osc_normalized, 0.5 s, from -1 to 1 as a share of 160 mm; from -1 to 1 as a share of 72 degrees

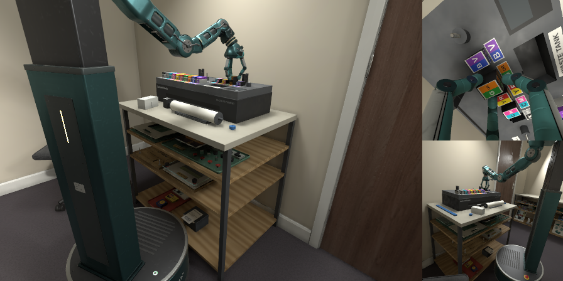R 579 -275 970, 1 -2 -100, -15 99 -2, 40, tips 0 -28 153, 24 14 152, -24 14 153. Base. Camera -582 -636 1107, 85 35 -38, 39 -92 2

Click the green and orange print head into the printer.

[0.007, 0.001, 0.122, 0.006, 0.002, 0.000, 0.79, 0.000, 0.088, 0.000, -0.067, -0.042, 0.000, 0.072, -0.038, 0.001, 0.000, 0.000, 0.000]
